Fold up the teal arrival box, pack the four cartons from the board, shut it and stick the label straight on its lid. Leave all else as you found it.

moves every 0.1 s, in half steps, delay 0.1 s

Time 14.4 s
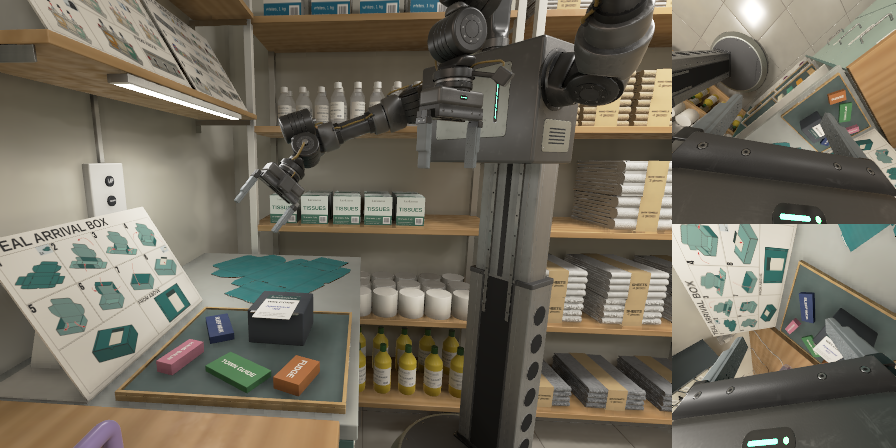C510 R453534460448575459568565534110e475487548 L550504409500600500415500448110e588409368

R616438427497474466500e482392441
R614444452506476465500e492386441
R609452476514480468500e498382446
R601456498522486471500e508378447
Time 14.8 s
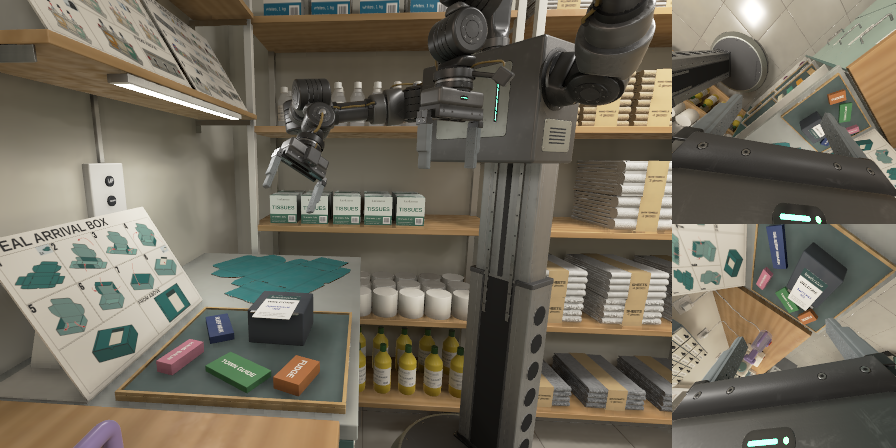C510 R476522444476583450574549545110e471465535 L550504409500600500415500448110e588409368

R587462521528490476500e515380458
R573466538531494479500e524384462
R558468549533500483500e529392469
R545470556534506487500e532400475
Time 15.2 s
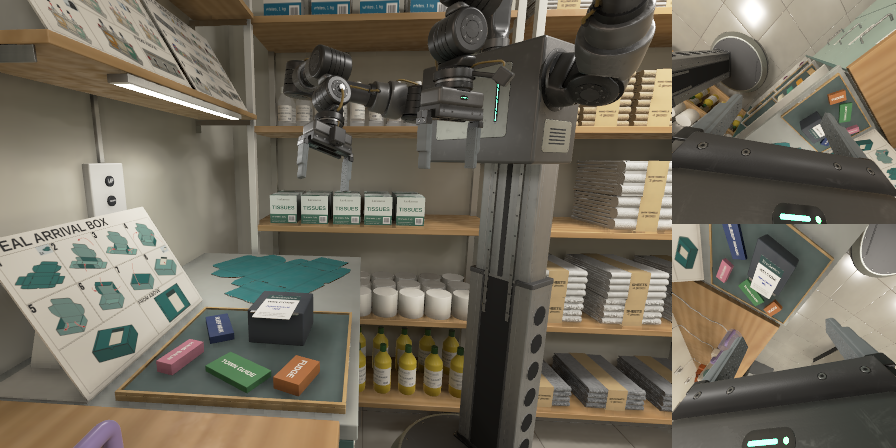C510 R494514447495593464577526558110e474440526 L550504409500600500415500448110e588409368

R532472558533508491500e534410479
R523472556531510494500e534418484
R516476550527510496500e532436487
R512478542523510498500e528448492
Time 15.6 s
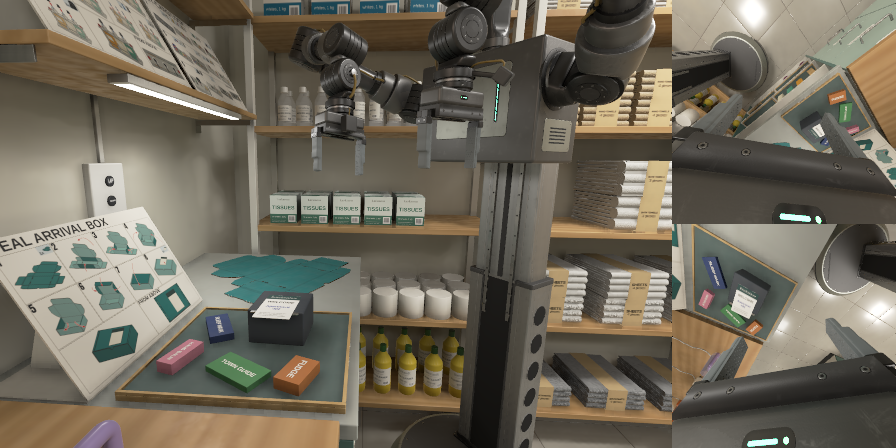C510 R502508458500599487582508557110e480421522 L550504409500600500415500448110e588409368

R509484533517508499500e522460495
R505490522511506499500e514474496
R501494511
hold
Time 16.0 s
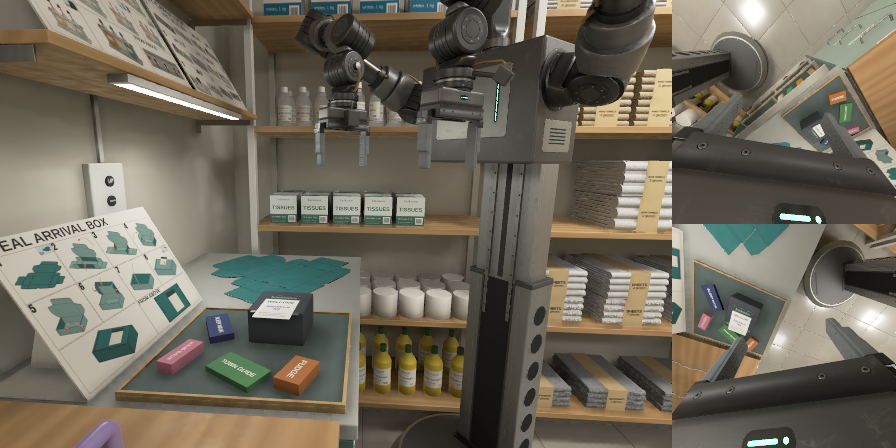C510 R504504465500600499585500552110e485412521 L550504409500600500415500448110e588409368

hold
hold
hold
B500500503
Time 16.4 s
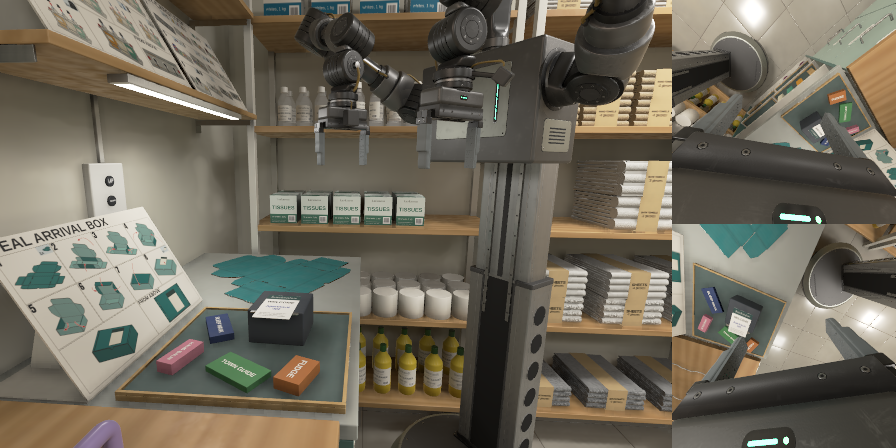C510 R503504466500600500585500552110e485412521 L550504409500600500415500448110e588409368

B500500510
B500500522
R503500497 B500500533
L504500495 B500500544
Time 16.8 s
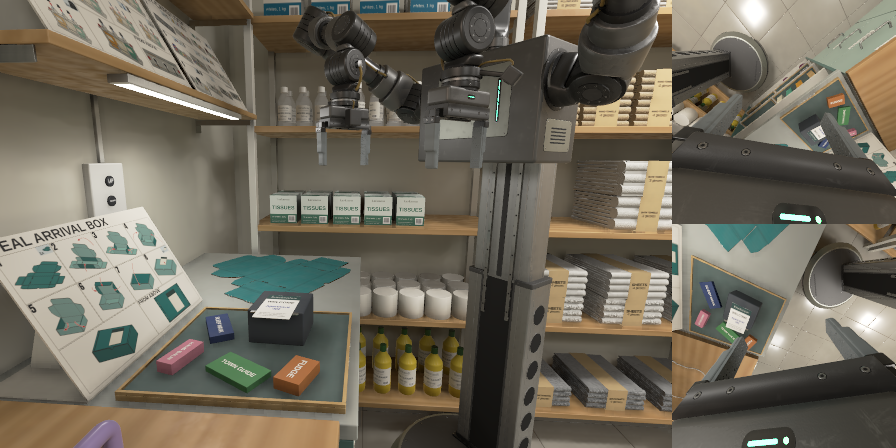C510 R505504462500600500583500556110e485412517 L553504407500600500417500444110e592409367

B500500553
B500500562
B500500569
B500500573
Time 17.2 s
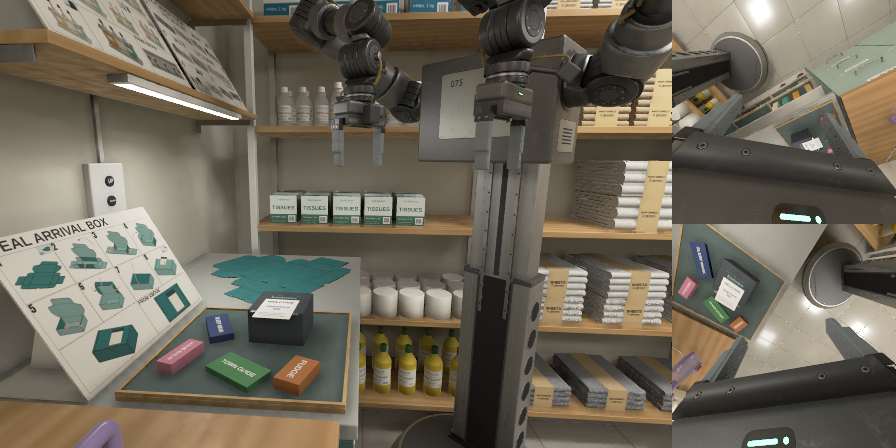C510 R513504444500600500573500569110e484412497 L570504398500600500427500431110e613409365

L502500501 B500500578
R501500498 B500500580
B500500579
B500500579
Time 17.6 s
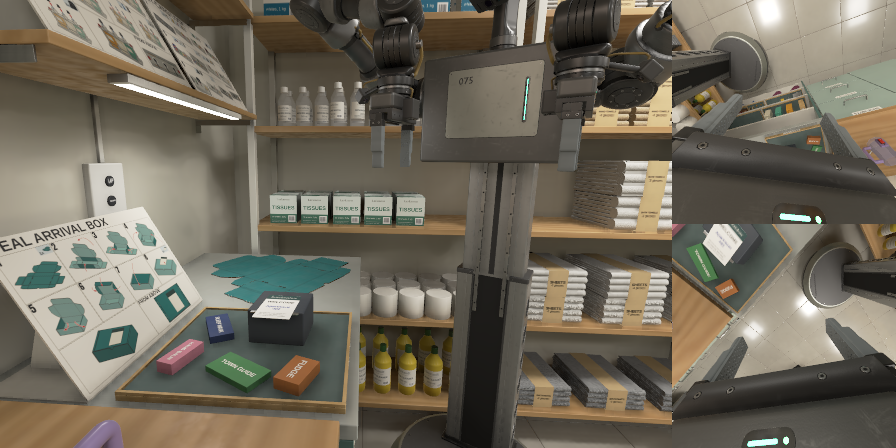C510 R530504422500600500555500583110e488412468 L595504391500600500445500417110e644409369

B500500576
L500498503 B500500570
B500500565
B500500556
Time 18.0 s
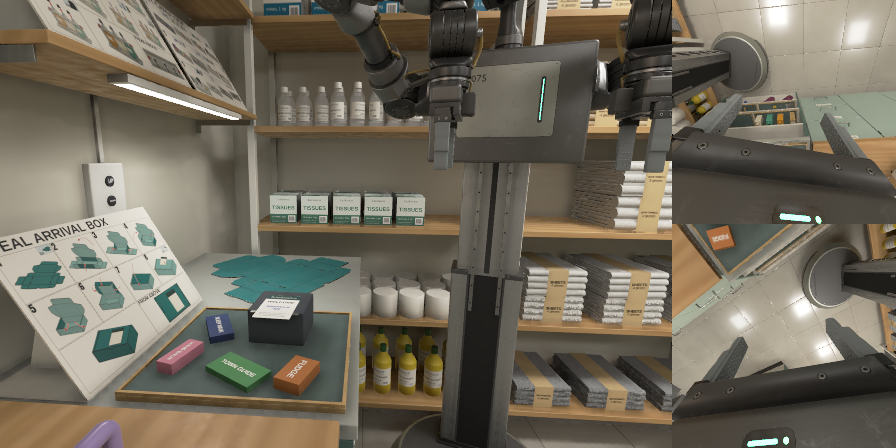C510 R549504406500600500535500594110e499412441 L620504390500600500464500407110e673409379

R497500503 B500500548
L497500500 B500500537
B500500528
B500500516
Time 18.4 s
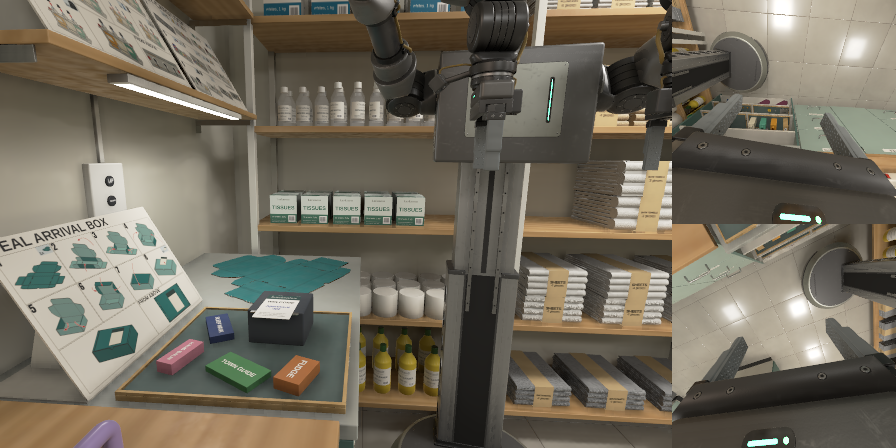C510 R563504398500600500523500597110e509412425 L635504392500600500477500403110e690409389

R496498502 L494498500 B502500505
B508500500
L496500499 B518500499
R497504495 B530500500
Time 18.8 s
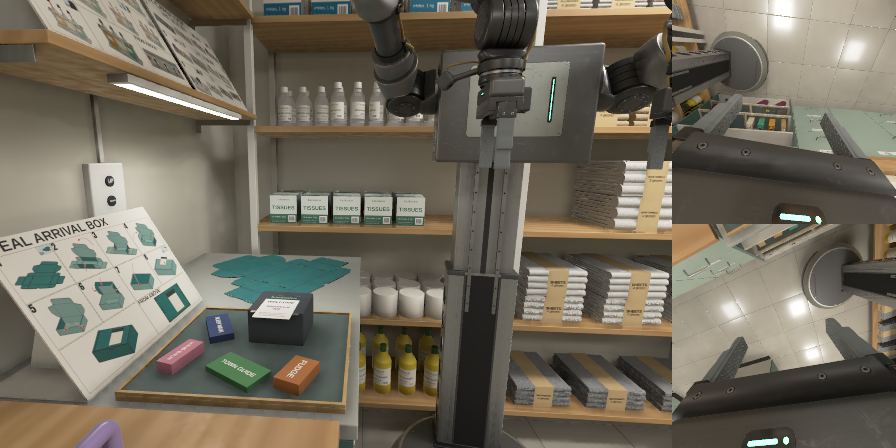C510 R564503396500600500521500598110e511412421 L636503391500600499479499402110e693409390

B541500500
B549500500
B555500499
B561500500
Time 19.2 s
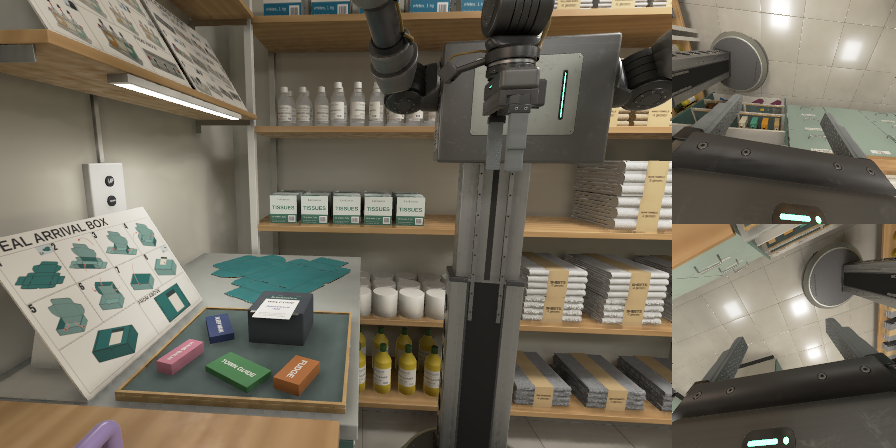C510 R560504378500600500521500598110e508412405 L633504372500600500479500402110e690409374

B563500500
B563500500
B562500500
B559500500
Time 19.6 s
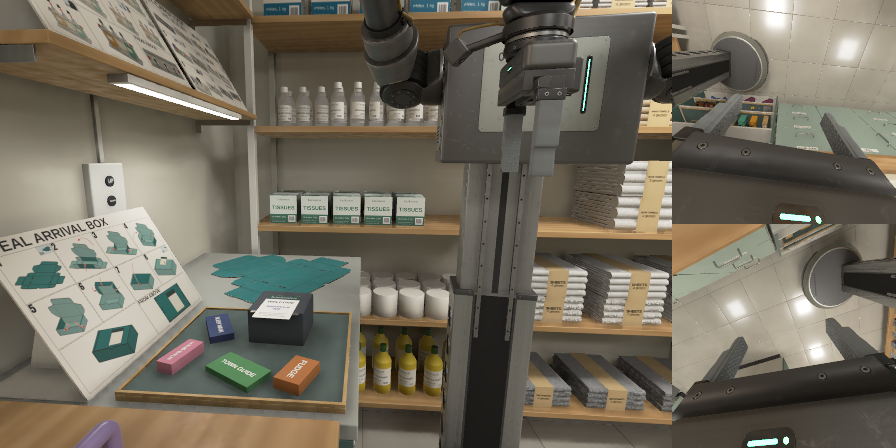C510 R554504351500600500521500598110e502412379 L626504346500600500479500402110e684409348

B553500500
B546500500
B536500500
B527500500
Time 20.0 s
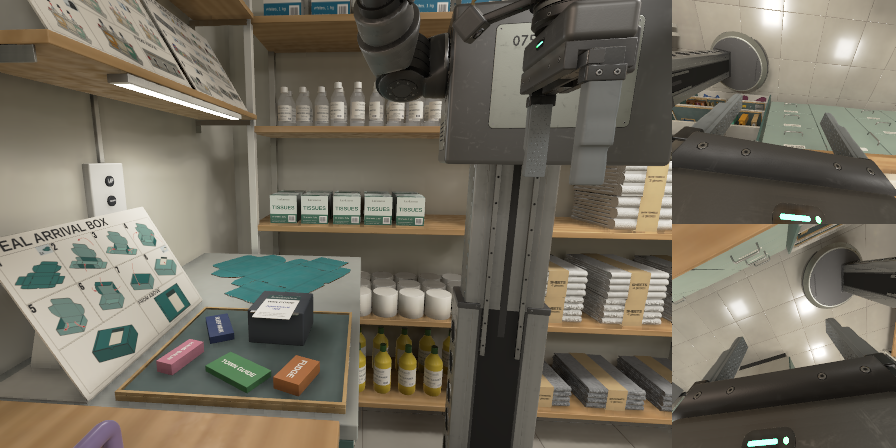C510 R549504329500600501521499598110e497412357 L622504323500600500479500402110e679409326

B516500500
hold
R502496507 B500500496
B500500490
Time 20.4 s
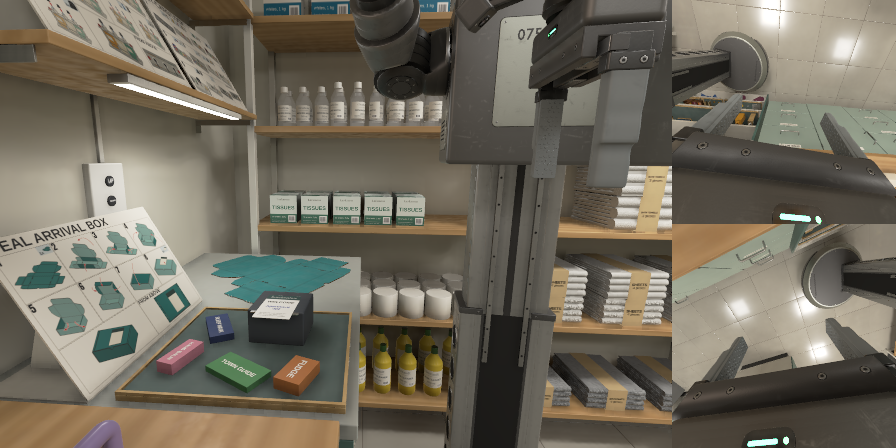C510 R548504324500600500521500598110e496412349 L621504318500600500479500402110e677409318

B500500484
B500500478
B500500472
B500500467
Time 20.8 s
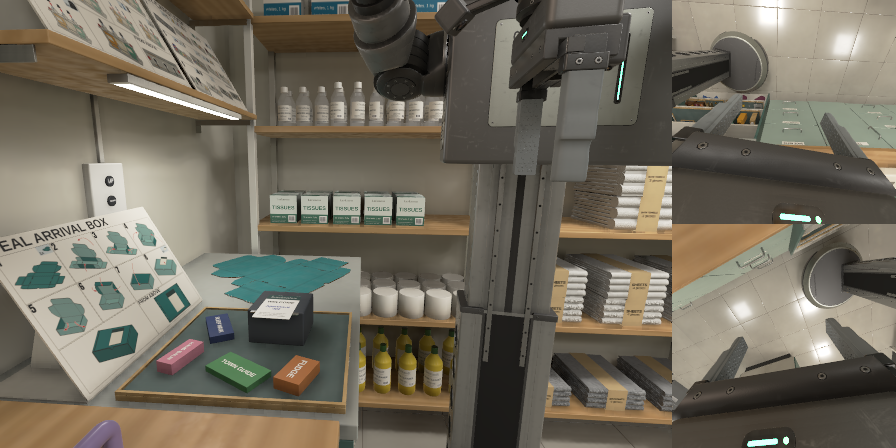C510 R543504327500600500526500597110e492412353 L615504318500600500474500404110e673409315

R497500503 B500500463
L499498504 B500500457
B500500452
B499500447
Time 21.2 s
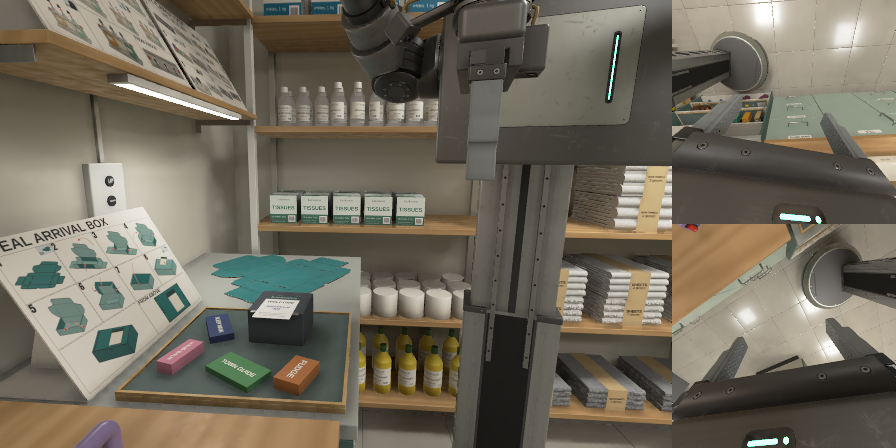C510 R531504335500600500537500593110e484412365 L602504317500600500463500407110e660409307

B500500442
B500500438
B500500434
B500500431
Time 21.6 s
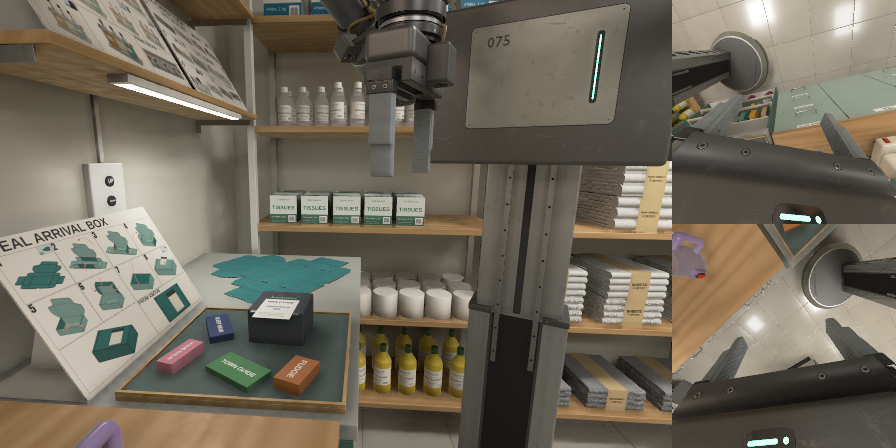C510 R515504347500600500553500585110e475412386 L582504317500600500447500415110e638409299

R499498504 B500500428
B500500424
L499500502 B500500421
R499500502500502500500 B500500420
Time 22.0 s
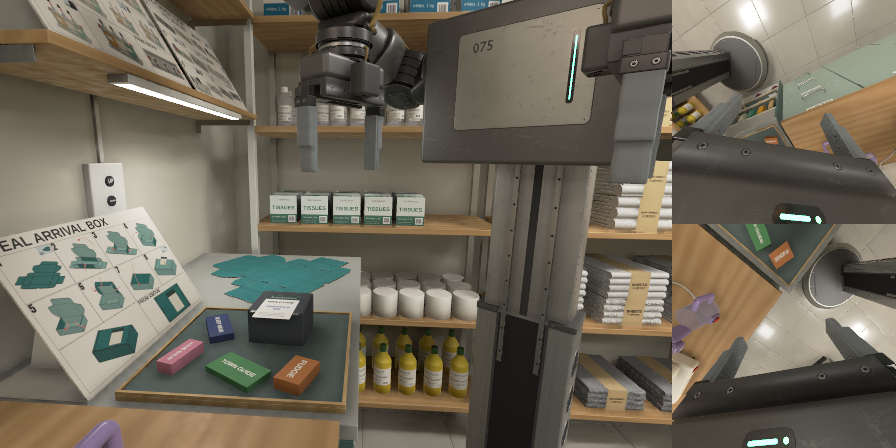C510 R500504368500600500570500571110e469412413 L558504324500600500430500429110e609409293

B500500417
R502500501 B500500415
B500500413
B500500413
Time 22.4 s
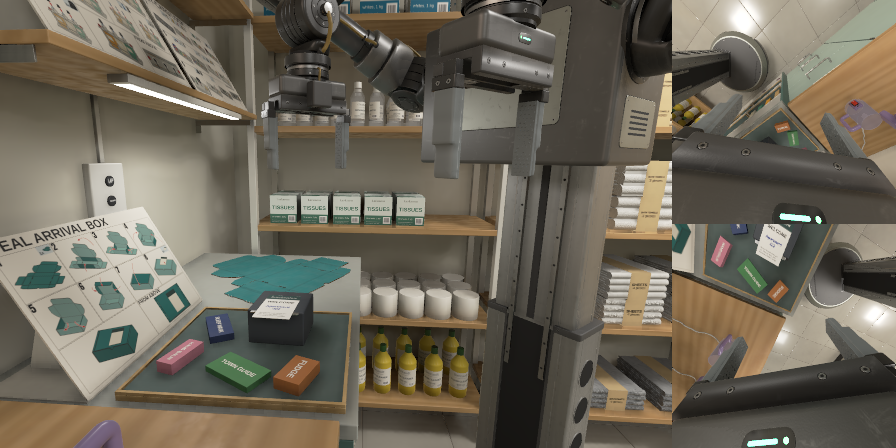C510 R487504394500600500586500551110e469412445 L533504337500600500414500448110e575409294

B500500412
B500500413
B500500412
B500500413
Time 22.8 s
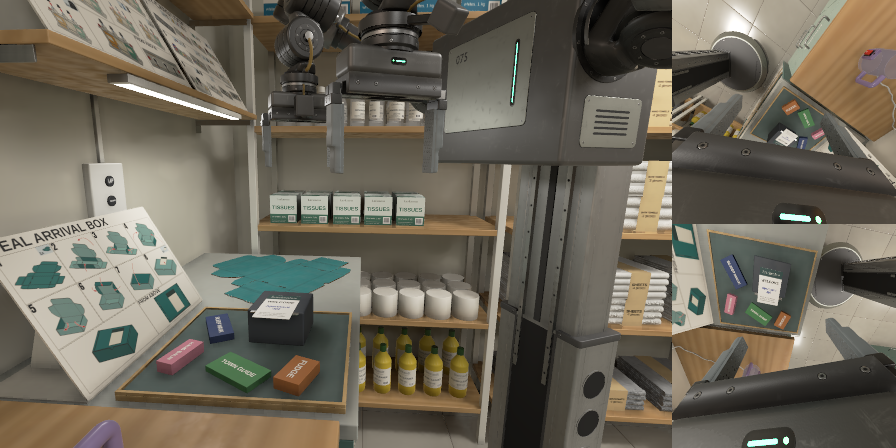C510 R482504424500600500596500527110e477412478 L511504357500600500404500473110e541409305

B500500415
B500500415
B500500418
B500500420
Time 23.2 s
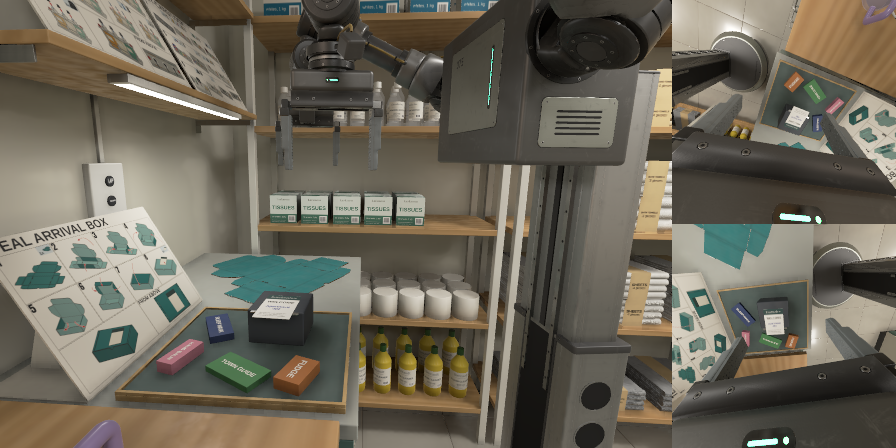C510 R484504453500600500600500502110e494412507 L496504381500600500400500498110e512409323

B500500422
B500500426
B500500429
B500500432
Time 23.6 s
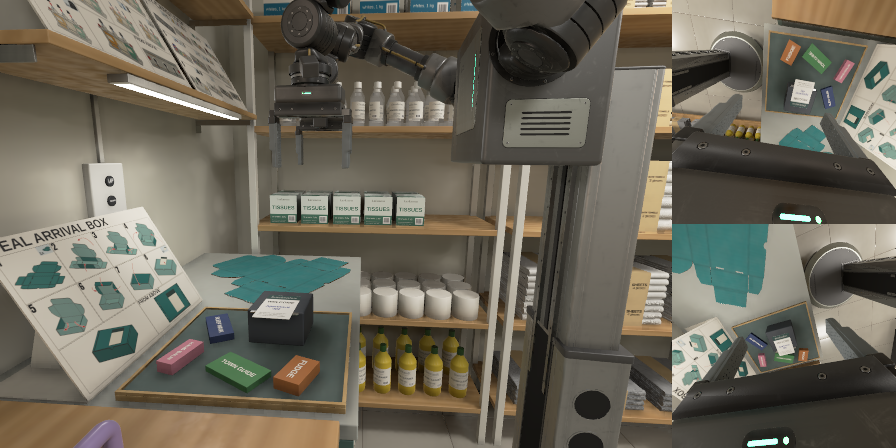C510 R493504478500600500598500479110e514412529 L488504406500600500402500520110e489409346

B500500436
B500500441
B500500445
R500498497 B500500449
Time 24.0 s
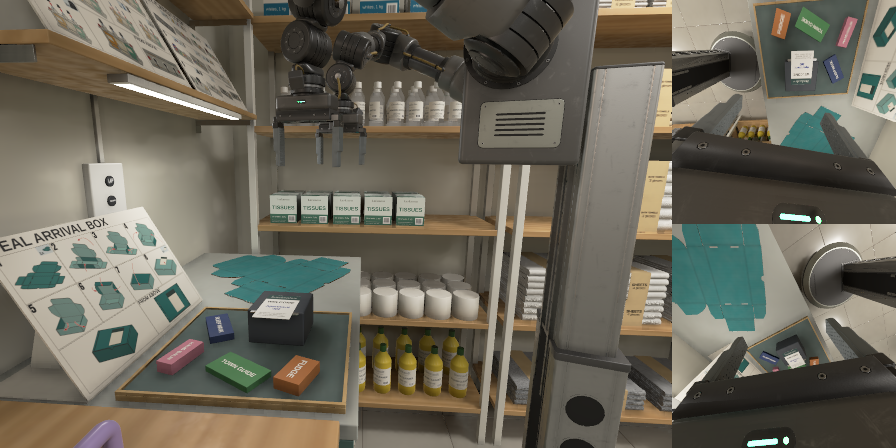C510 R504504497500600500592500461110e535412543 L485504426500600500408500538110e476409368

B500500454
L500500497 B500500459
B500500465
B500500471
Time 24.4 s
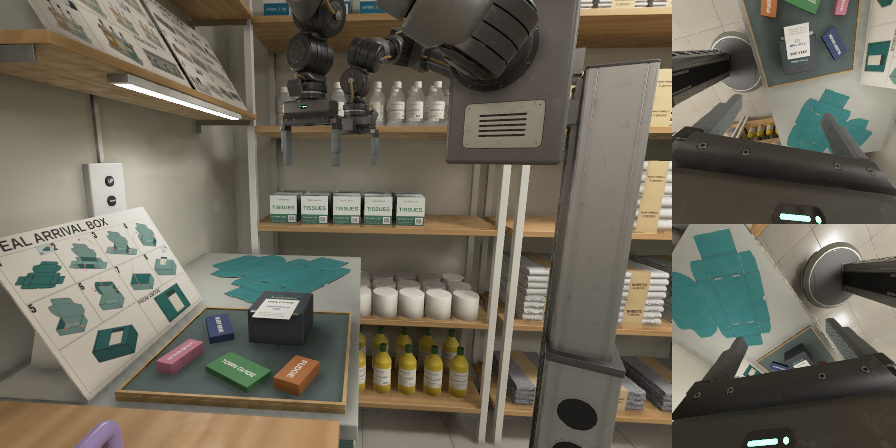C510 R514504509500600500586500449110e552412550 L486504441500600500414500550110e468409386

R500500497 B500500475
B500500481
R498500499500498500500 L500500497 B500500487
R498500499 B500500493
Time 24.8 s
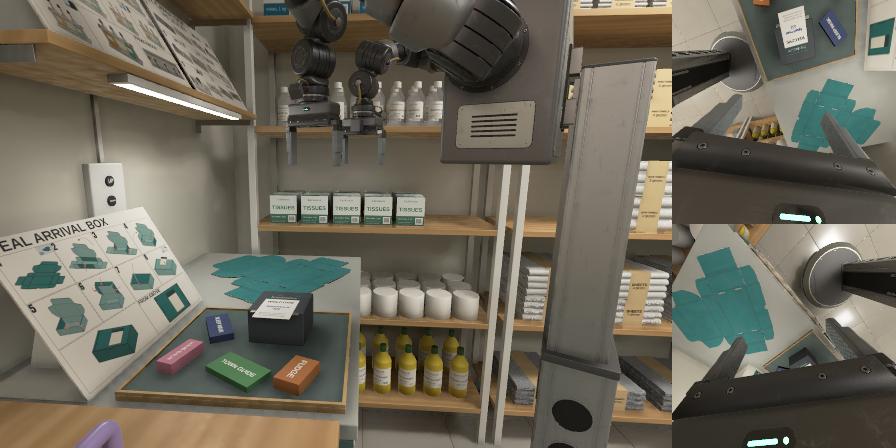C510 R519504514500600500583500444110e561412553 L487504449500600500417500556110e465409396

hold
hold
hold
hold
